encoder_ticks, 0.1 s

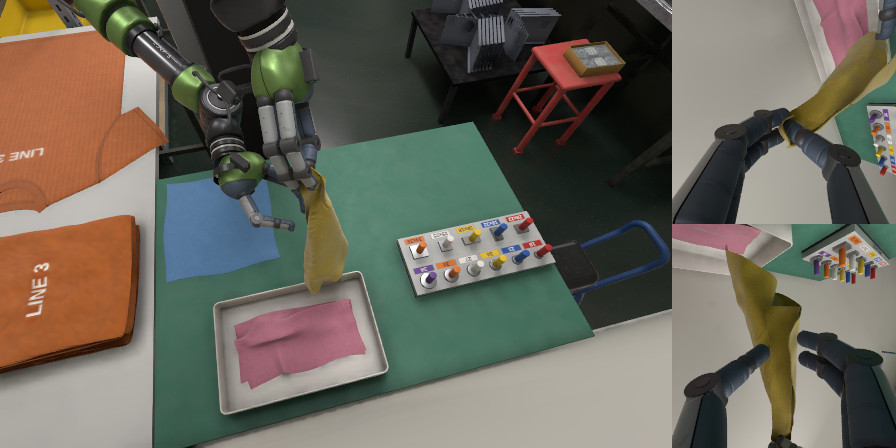R joints -38 2 69 -98 -37 8, 571 95 203, 72 65 -25, -67 74 0, 27, tips 0 -23 146, 12 21 146, -12 22 147. L joints -19 12 109 -24 -110 -13, 622 114 375, 78 -1 -62, -53 50 -68, 0, tips 0 6 146, 12 -3 147, -12 -5 147. Torso joints 840. Base. Camera 861 95 707, -45 11 -89, 24 97 0
1610,2066,2834,937,1629,2142,27,0,-23,146,12,21,146,-12,22,147,1828,2179,3286,1773,797,1902,0,0,6,146,12,-3,147,-12,-5,147,840,0,0,2048

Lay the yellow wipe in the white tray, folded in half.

1599,2110,2771,911,1618,2180,27,0,-23,146,12,21,146,-12,22,147,1828,2179,3287,1773,797,1902,0,0,-10,137,12,11,141,-12,8,141,840,0,0,2048
